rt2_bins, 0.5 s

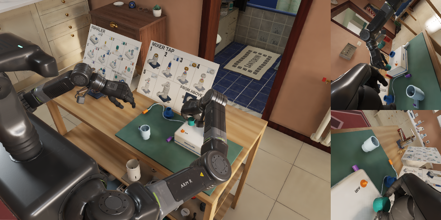R 615 -43 102, 31 6 -95, -17 99 0, 14, tips 14 25 124, 15 64 125, 7 45 63, -10 42 56, -22 42 51. L 432 163 203, 34 -11 -93, -39 88 -25, 24, tips 15 -20 124, 15 -74 125, 6 -44 74, -10 -40 66, -22 -39 60. Base. Camera -95 -452 883, 59 46 -66, 61 -79 -1

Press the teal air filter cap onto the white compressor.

0 129 128 139 128 128 128 255 128 128 128 128 128 128 128 128 128 128 128 128 128 128 128 129 128 127 128 128 128 190 128 128 128 128 128 128 128 128 128 128 128 128 128 128 128 128 128 128
